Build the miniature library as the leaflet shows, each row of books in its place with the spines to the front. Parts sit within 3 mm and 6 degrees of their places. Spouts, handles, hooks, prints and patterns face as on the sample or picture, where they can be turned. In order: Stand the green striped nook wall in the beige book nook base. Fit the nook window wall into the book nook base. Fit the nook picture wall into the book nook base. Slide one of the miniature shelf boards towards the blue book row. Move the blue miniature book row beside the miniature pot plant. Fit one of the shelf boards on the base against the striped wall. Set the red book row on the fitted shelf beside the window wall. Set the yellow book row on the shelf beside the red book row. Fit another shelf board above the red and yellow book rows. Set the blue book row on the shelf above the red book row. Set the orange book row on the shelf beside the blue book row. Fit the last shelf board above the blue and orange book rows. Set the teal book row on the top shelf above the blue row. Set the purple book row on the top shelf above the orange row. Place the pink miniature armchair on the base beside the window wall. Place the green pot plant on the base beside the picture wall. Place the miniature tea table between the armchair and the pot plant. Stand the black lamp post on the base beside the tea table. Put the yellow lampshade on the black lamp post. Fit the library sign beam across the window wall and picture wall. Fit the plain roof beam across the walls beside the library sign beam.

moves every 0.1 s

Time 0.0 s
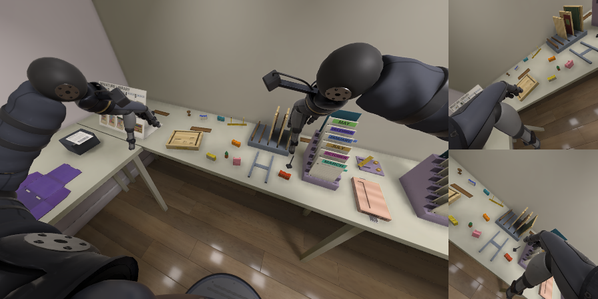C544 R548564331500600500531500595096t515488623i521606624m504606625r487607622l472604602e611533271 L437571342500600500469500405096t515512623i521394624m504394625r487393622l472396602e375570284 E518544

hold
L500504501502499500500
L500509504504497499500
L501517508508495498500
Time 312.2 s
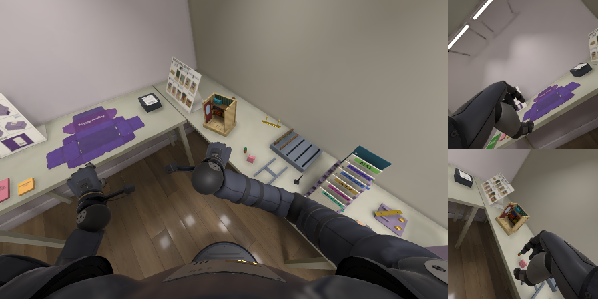C552 R492615326505596527513473595020t515523625i515571626m507543574r490540566l478539560e555616282 L380624317455571554545571445028t514482624i515424626m506456574r490460566l479461560e409614196 E500552

R518470512e488506490
R526463515e483506489
R534462516e482505491
R539464515e484502494
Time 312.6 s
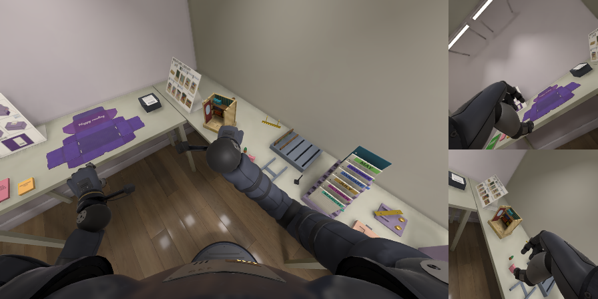C552 R503599332504596526513473595020t515523625i515571626m507543574r490540566l478539560e549618278 L380624317455571554545571445028t514482624i515424626m506456574r490460566l479461560e409614197 E500552

R544469513e489501497
R548474512e494500500
R552480510e501500501
R554485508e507499502
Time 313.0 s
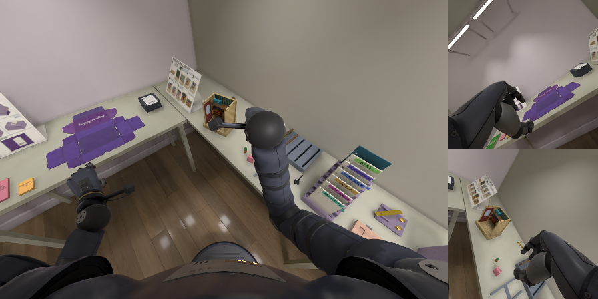C552 R523587337504596526513473595020t515523625i515571626m507543574r490540566l478539560e546618278 L380624317455571554545571445028t514482624i515424626m506456574r490460566l479461560e409614196 E500552

R555490505e514500502
R556494504500501501500e522501502
R556497503500503503500e530501501
R557500501500504504500e544501498
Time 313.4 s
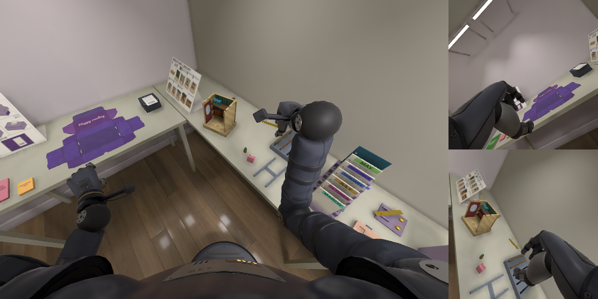C552 R547585339502596526515474595020t515523625i515571626m507543574r490540566l478539560e555618279 L380624317455571554545571445028t514482624i515424626m506456574r490460566l479461560e409614196 E500552

R557503500500504505500e556501492
R558504499500504506500e558500485
R557505499500504506500e544501482
R556506499501504506500
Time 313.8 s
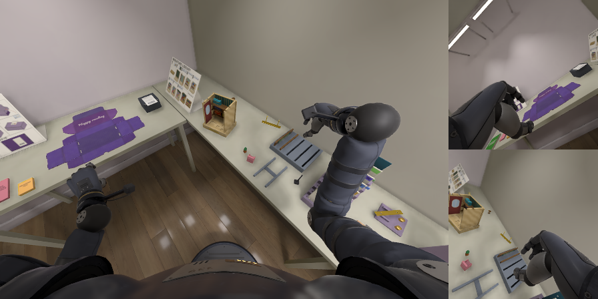C552 R572586339496596526523475594020t515523625i515571626m507543574r490540566l478539560e576618273 L380623317455571554545571445028t514482624i515424626m506456574r490460566l479461560e408614196 E500552

R555506499501504506500
R556506499500504506500
R557507499500504506500
R557507499501504505500
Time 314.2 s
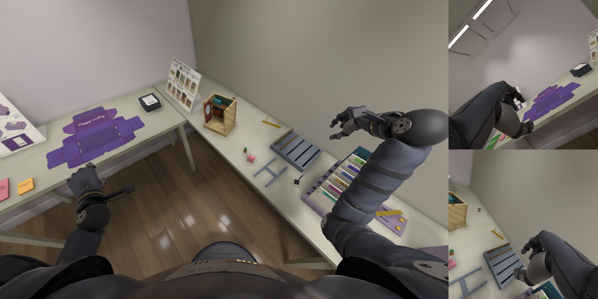C552 R596589339488595527530477593020t515523625i515571626m507543574r490540566l478539560e585618268 L380624317455571554545570445028t514482624i515424626m506456574r490460566l479461560e409614196 E500552

R557506499501504505500
R557506499501504506500
R556506499501504506500
R556507499501505505500e516491501
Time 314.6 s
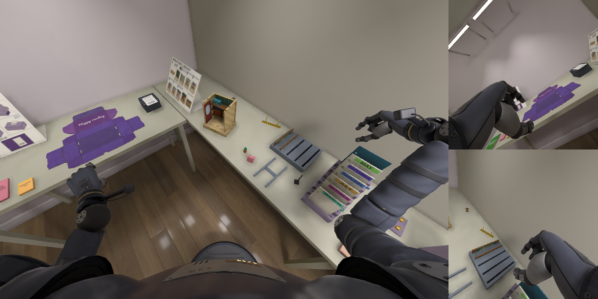C552 R620591338481594530537479590020t515523625i515571626m507543574r490540566l478539560e592616266 L380624317455571554545571445028t514482624i515424626m506456574r490460566l479461560e409614196 E500552

R556509498501505505500
R555512497501504506500
R554515496501504506500
R552520496501504505500
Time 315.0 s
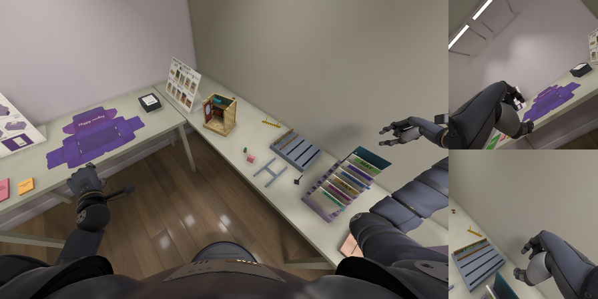C552 R644596337474591532545482588020t515523625i515571626m507543574r490540566l478539560e600611266 L380623317455571554545571445028t514482624i515424626m506456574r490460566l479461560e409614196 E500552

R549527494501504505500
R544533493502505505500
R536541491502505505500
R528547490501504505500
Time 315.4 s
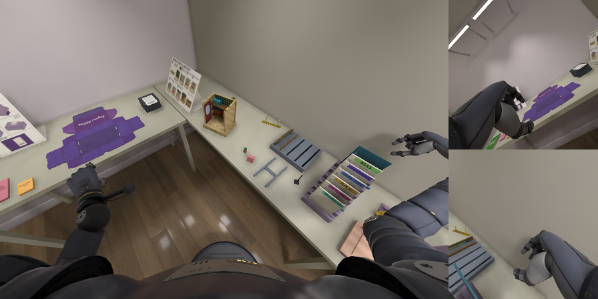C552 R661608335469588536551483585020t515523625i515571626m507543574r490540566l478539560e605608263 L380623317455571554545571445028t514482624i515424626m506456574r490460566l479461560e409614196 E500552

R519552489501504505500
R510554488502504505500e491510494
R501556488502504506500
R496555488501505506500
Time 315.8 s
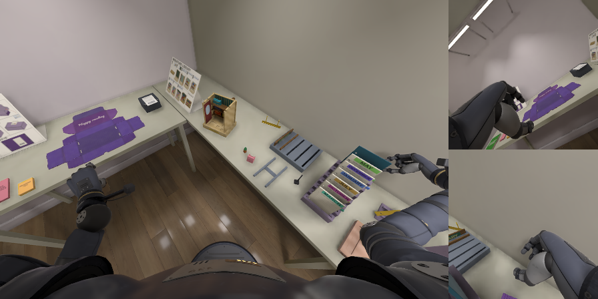C552 R668633330462583541557486581020t515523625i515571626m507543574r490540566l478539560e602612260 L380624317455571554545571445028t514482624i515424626m506456574r490460566l479461560e409614196 E500552

R491554488501504505500
R488552488501503504500
R488546490501502502500
R489536492
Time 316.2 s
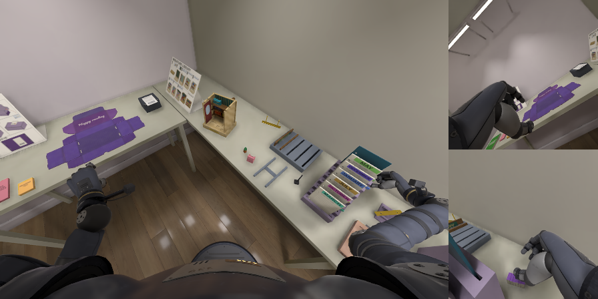C552 R664655325459580544562489578020t515523625i515571626m507543574r490540566l478539560e596617256 L380624317455571554545571445028t514482624i515424626m506456574r490460566l479461560e409614196 E500552

R492523495
R496512497
R499505499
hold
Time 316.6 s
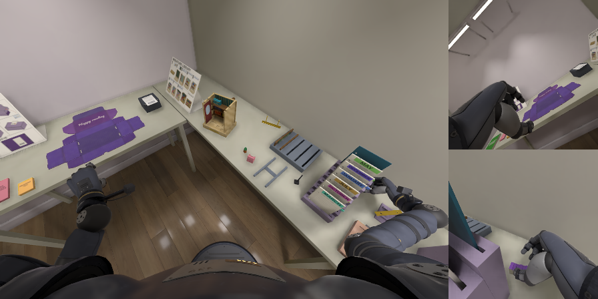C552 R661662323460580544562488578020t515523625i515571626m507543574r490540566l478539560e595619254 L380624317455571554545571445028t514482624i515424626m506456574r490460566l479461560e409614196 E500552

hold
hold
hold
R498507502
R498514503500500501500
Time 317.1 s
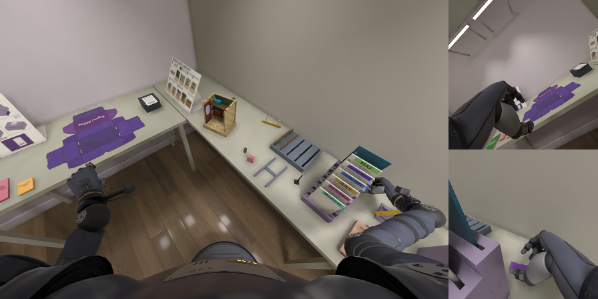C552 R661664324459580544562489578020t515523625i515571626m507543574r490540566l478539560e595619255 L380624317455571554545571445028t514482624i515424626m506456574r490460566l479461560e409614197 E500552

R498518503
R499519502
R499518500
R500515500
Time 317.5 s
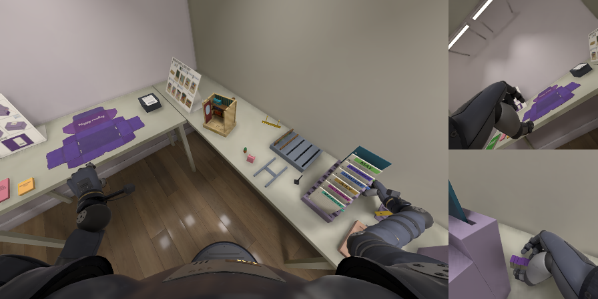C552 R660672324459580544562489578020t515523625i515571626m507543574r490540566l478539560e596618255 L380624317455571554545571445028t514482624i515424626m506456574r490460566l479461560e409614196 E500552

R500508500
hold
hold
Rt500506500i500493500
hold
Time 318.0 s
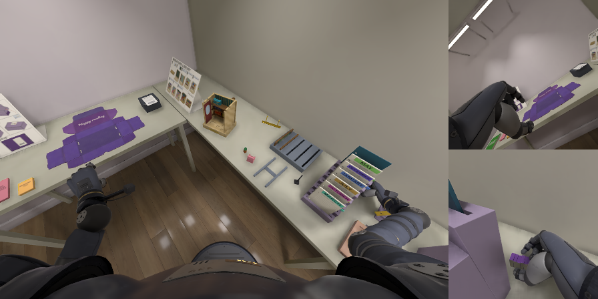C552 R660673324459580544562489578018t515524625i515570626m507543574r490540566l478539560e597617256 L380624317455571554545571445028t514482624i515424626m506456574r490460566l479461560e409614196 E500552

Rt500506500i500493500
Rt500505500i500493500
Rt500505500i500493500
Rt500505500i501493500
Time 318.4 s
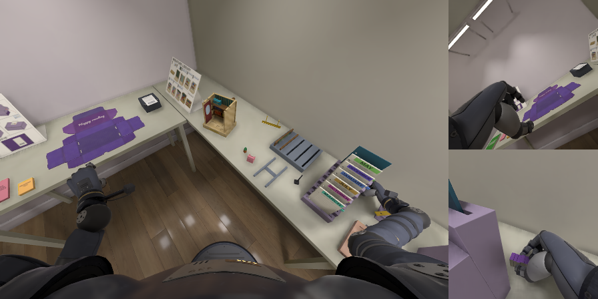C552 R660673324459580544562489578008t515530625i515562626m507543574r490540566l478539560e597617256 L380624317455571554545571445028t514482624i515424626m506456574r490460566l479461560e409614196 E500552

Rt500504499i501495498
Rt501508497i502491496m500500497r500500497l501500498
R500501500i501492497
Rt501511497i501491498m500500497r500500497l501500497
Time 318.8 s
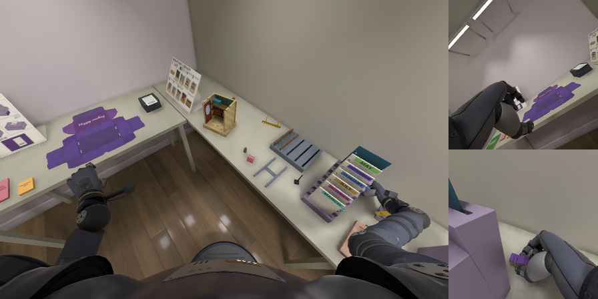C552 R660673324459580544562489578006t515530624i516560625m507543572r490540564l479539558e597617256 L380624317455571554545571445028t514482624i515424626m506456574r490460566l479461560e409614196 E500552

Rt501510498m500500497r500500497
Rm500500497r500500497l500500497
hold
R500494500i502490497m500500497r500501497l500501498
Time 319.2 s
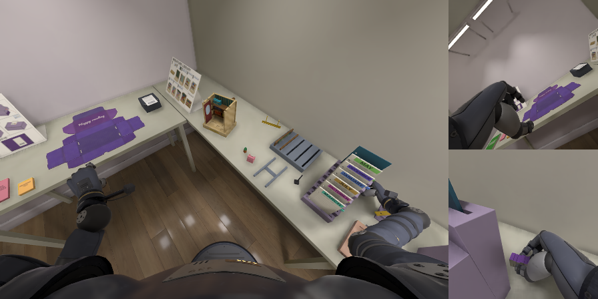C552 R660673324459580544562489578006t515531625i515560626m507543569r491540561l479539555e597617256 L380624317455571554545571445028t514482624i515424626m506456574r490460566l479461560e409614196 E500552

R500485500
R502472500
R504459500m500501498r499501499l500501498e496502502
R505450500
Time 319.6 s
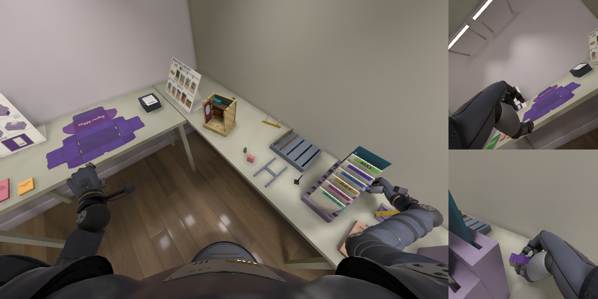C552 R661662324459580544562489578006t515531625i516560626m507544566r490541559l479540553e595618255 L380624317455571554545571445028t514482624i515424626m506456574r490460566l479461560e409614196 E500552

R506447500
R507446500
R507445500
R505445500
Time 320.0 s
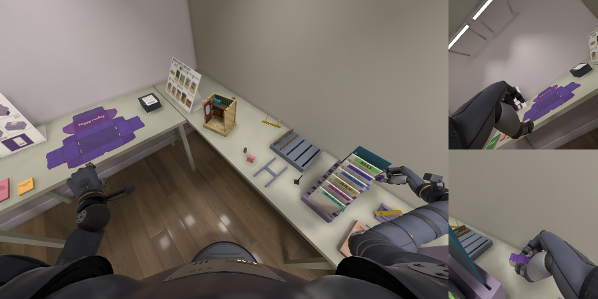C552 R664639324459580544562489578007t515531625i516560626m507545565r490541558l478541552e598617256 L380623317455571554545571445028t514482624i515424626m506456574r490460566l479461560e409614196 E500552

R504445500
R502445500500497500500e516486508
R499446500500493500500e520481510
R497448500500489500500
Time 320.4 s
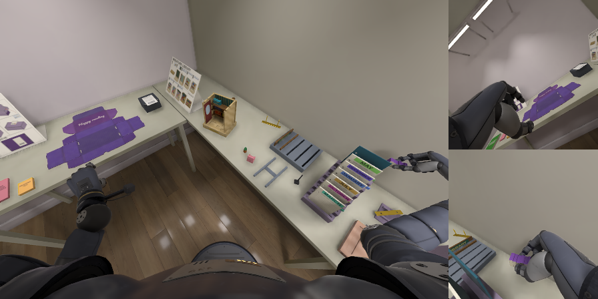C552 R665615324458580542558489580007t515531625i516560626m507545565r490541558l478541552e605611259 L380623317455571554545571445028t514482624i515424626m506456574r490460566l479461560e409614196 E500552

R495451500500484501500
R492455500500481501500
R489456500500481500500e528471496
R487458500500481500500e530470486
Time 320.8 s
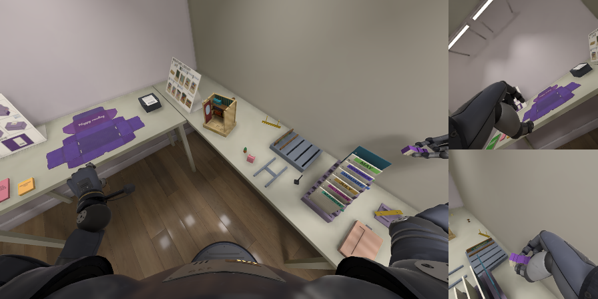C552 R661595324448580529536489593007t515531625i516560626m507545565r490541558l478541552e616599260 L380624317455571554545571445028t514482624i515424626m506456574r490460566l479461560e409614196 E500552

R484459499500481500500e529469483
R481460499500481501500e526467484
R479461500500481501500e522466486
R477463500501481501500e520465487
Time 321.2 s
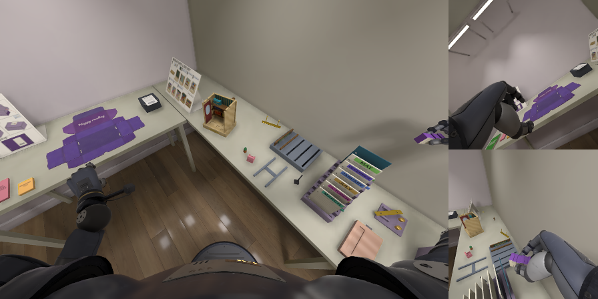C552 R653578323442581513508490599007t515531625i516560626m507545565r490541558l478541552e628584253 L380623317455571554545571445028t514482624i515424626m506456574r490460566l479461560e409614197 E500552

R474464500501481501500e518464488
R472465500500481501500e516461488
R470466500500481500500e514459491
R469468501501482500500e510462495
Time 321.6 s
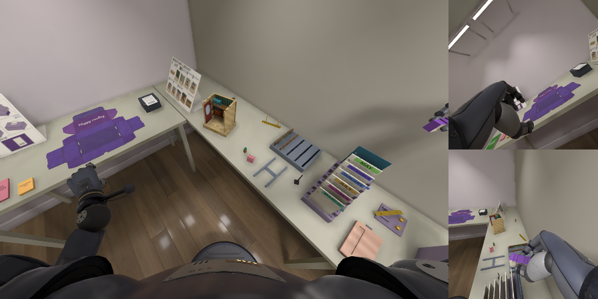C552 R641562322441581495480491598007t515531625i516560626m507545565r490541558l478541552e635567249 L380624317455571554545571445028t514482624i515424626m506456574r490460566l479461560e409614197 E500552

R468470501501482501500e505470505
R467471500500482501500e499483517
R467471500500482501500e496489526
R467472501500482501500e495488526
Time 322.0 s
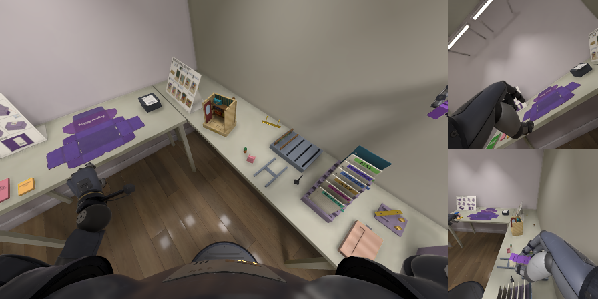C552 R627550321444580480454491589007t515531625i516560626m507545565r490541558l478541552e635558254 L380623317455571554545571445028t514482624i515424626m506456574r490460566l479461560e409614197 E500552

R468472500500482500500e494486523
R472475499500485500500e496483517
R484485499500491501500t502510497i501491497r500501499e499486506
hold
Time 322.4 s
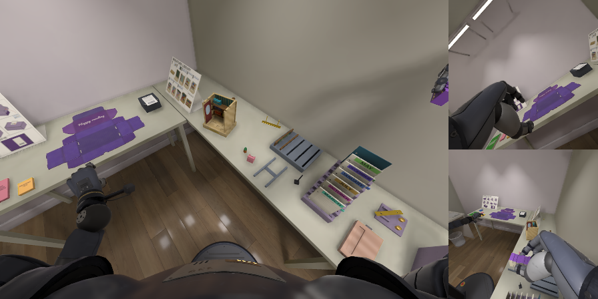C552 R617540320450580468437491577007t515531625i516560626m507545565r490542558l478541552e634552261 L380624317455571554545570445028t514482624i515424626m506456574r490460566l479461560e409614196 E500552

R501500500
hold
hold
hold
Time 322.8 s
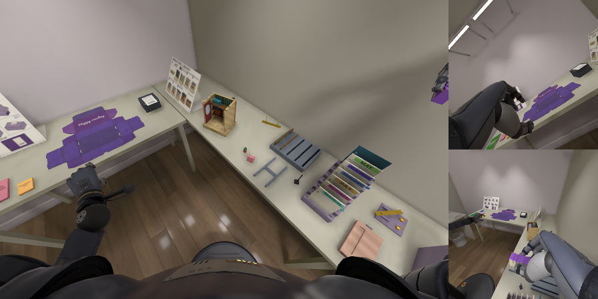C552 R617540321449580468437490577006t516531625i516560626m507545565r490542557l478541552e633551261 L380623317455571554545571445028t514482624i515424626m506456574r490460566l479461560e408614196 E500552

hold
R499500500
hold
hold
hold
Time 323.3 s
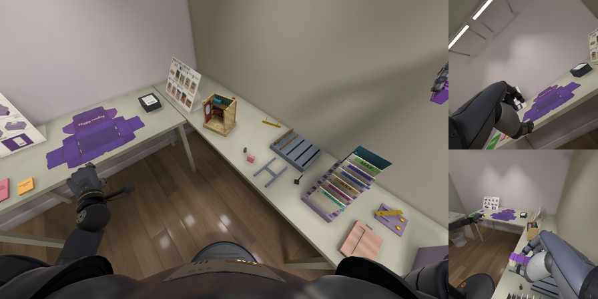C552 R616540321449580468437490577006t516531625i516560626m507545565r490542557l478541552e634551261 L380623317455571554545571445028t514482624i515424626m506456574r490460566l479461560e409614196 E500552

R498498500500499499500
R488489499500493499500e499488504 Le500499500
R476480499500487500500e498476505 Le500499501
R468475498500484500500e496469507
